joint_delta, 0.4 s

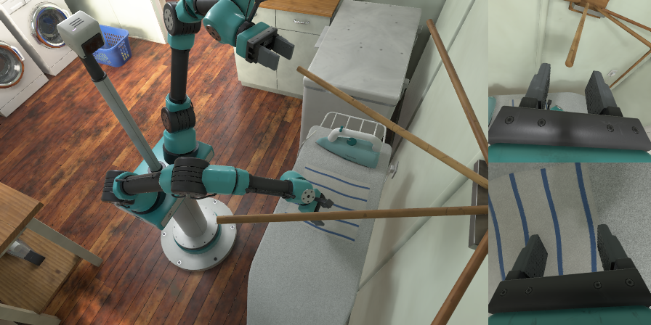R joints -20 57 70 120 -32 59, 785 54 939, 64 1 -77, 1 -100 -1, 70. L joints -27 8 71 144 -29 24, 597 100 1567, 96 -23 -14, -21 -97 13, 50. Camera 847 -464 2017, -34 46 -82, 88 46 -11

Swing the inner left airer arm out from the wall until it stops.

R501505494504501493500 L500500500501500499500
